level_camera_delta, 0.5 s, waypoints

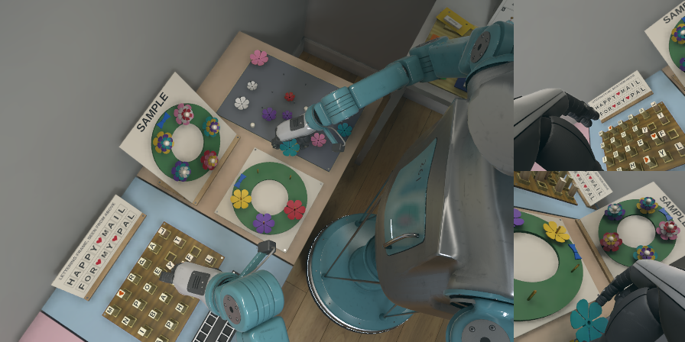R 68 1028 448, 0 100 0, -100 0 1, 34, tips 16 12 125, 16 79 126, 6 44 71. L -116 789 68, 0 100 0, 97 0 -25, 96, tips 15 12 123, 21 -106 124, 4 -106 125. Base. Camera 1092, -2 94 34, 100 2 0

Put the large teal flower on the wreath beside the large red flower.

R503506427500499500496t500502500i500497500m500500500 L500500500
